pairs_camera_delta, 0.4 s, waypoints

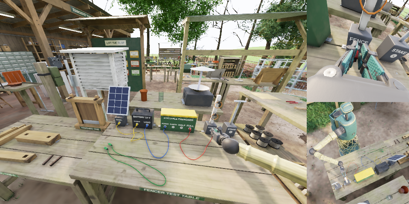R 488 240 819, 17 -6 98, 98 8 -17, 13. Head -10 26. Camera 655, 0 -90 -44

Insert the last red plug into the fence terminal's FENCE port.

position x=+2 y=-5 z=+12 rotation rx=-0.1 ry=+0.0 rz=+0.0 grip=-13 | head pan=+0.1 tilt=+0.0
